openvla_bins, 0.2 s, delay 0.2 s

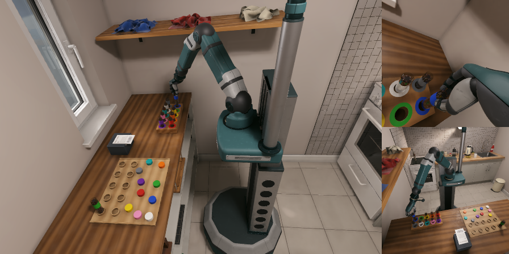R -110 -234 1473, 10 78 62, -55 -48 68, 20, tips 16 29 124, 20 64 125, 4 64 125. Base. Camera 870, -10 -78 -62

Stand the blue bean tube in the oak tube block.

129 131 129 130 126 129 14 128 128 128 128 128 128 128 128 128 128 128 128
